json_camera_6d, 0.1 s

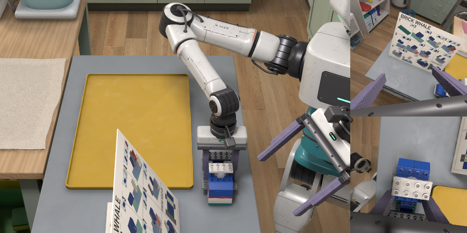R 123 167 1635, -1 78 62, -100 -1 0, 63. L 221 138 1210, -65 64 42, -45 -76 47, 128. Base. Camera 1185, 1 -78 -62
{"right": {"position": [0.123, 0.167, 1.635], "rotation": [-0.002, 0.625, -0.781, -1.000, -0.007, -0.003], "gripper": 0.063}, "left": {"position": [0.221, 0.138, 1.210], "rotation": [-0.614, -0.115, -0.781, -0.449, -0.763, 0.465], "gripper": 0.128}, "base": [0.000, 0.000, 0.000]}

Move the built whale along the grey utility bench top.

{"right": {"position": [0.123, 0.169, 1.637], "rotation": [-0.002, 0.624, -0.781, -1.000, -0.008, -0.003], "gripper": 0.053}, "left": {"position": [0.222, 0.138, 1.210], "rotation": [-0.614, -0.115, -0.781, -0.449, -0.763, 0.465], "gripper": 0.128}, "base": [0.000, 0.000, 0.000]}
